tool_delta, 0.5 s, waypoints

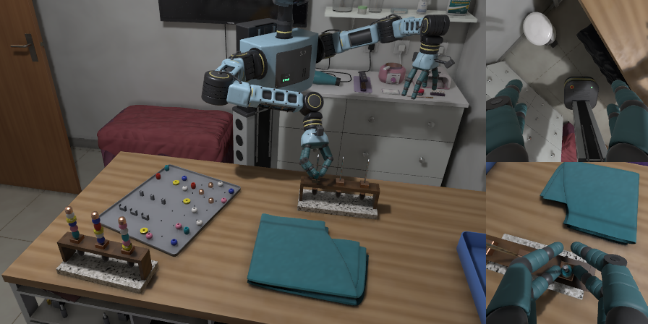R 230 677 1054, 6 76 -65, -100 0 -10, 8, tips 19 -12 131, 19 13 131, -19 16 131, -19 -16 131. L 623 518 1343, 0 100 0, -78 0 -62, 112, tips 19 66 131, 19 -66 131, -19 -66 131, -19 66 131. Base. Camera 1657, 0 52 86, 100 0 0

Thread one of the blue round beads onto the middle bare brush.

R484502482500500500521t500489500i500510500m500506500r500495500 L500500500 B500500500
